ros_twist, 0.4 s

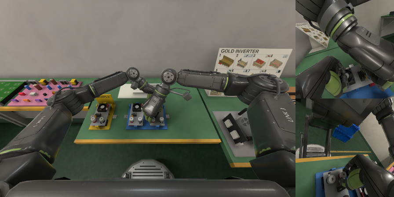R 338 -28 54, 0 0 -100, -73 68 0, 9, tips 15 29 125, 15 64 126, 6 43 74, -10 40 66, -21 39 60. L 421 -53 42, -40 -14 -90, -6 99 -13, 0, tips 17 -38 106, 19 -56 108, 6 -44 74, -10 -40 66, -21 -39 60. Base. Head 0 50. Camera 98 0 501, 64 0 -77, 0 -100 0

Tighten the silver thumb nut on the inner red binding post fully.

right_twist: {linear: {x: 0.001, y: 0.000, z: -0.001}, angular: {x: 0.00, y: 0.01, z: -0.05}}
right_gripper: {position: 0.000}
right_thumb: {thumb_x: 0.002, thumb_y: 0.019, thumb_z: -0.007}
right_index: {index_x: 0.003, index_y: -0.020, index_z: -0.006}
right_middle: {middle_x: 0.000, middle_y: 0.000, middle_z: -0.005}
right_ring: {ring_x: 0.000, ring_y: 0.000, ring_z: -0.004}
right_little: {little_x: -0.001, little_y: 0.000, little_z: -0.005}
left_twist: {linear: {x: 0.000, y: 0.000, z: 0.000}, angular: {x: 0.00, y: 0.00, z: 0.00}}
left_gripper: {position: 0.002}
left_thumb: {thumb_x: 0.000, thumb_y: 0.000, thumb_z: 0.000}
left_index: {index_x: 0.000, index_y: 0.000, index_z: 0.000}
left_middle: {middle_x: 0.000, middle_y: 0.000, middle_z: 0.000}
left_ring: {ring_x: 0.000, ring_y: 0.000, ring_z: 0.000}
left_little: {little_x: 0.000, little_y: 0.000, little_z: 0.000}
cmd_vel: {linear: {x: 0.000, y: 0.000}, angular: {z: 0.000}}
head: {pan: 0.00, tilt: 0.00}
